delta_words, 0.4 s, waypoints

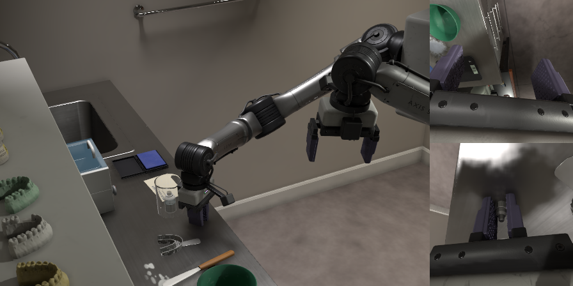R -79 840 1171, 0 100 0, -49 0 -87, 16. L 209 521 920, -10 99 10, 99 10 3, 94. Base. Camera 855, -2 47 88, 100 5 0

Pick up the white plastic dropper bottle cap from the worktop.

R up 22 tipaway 0 close 16 L right 0 B500500500
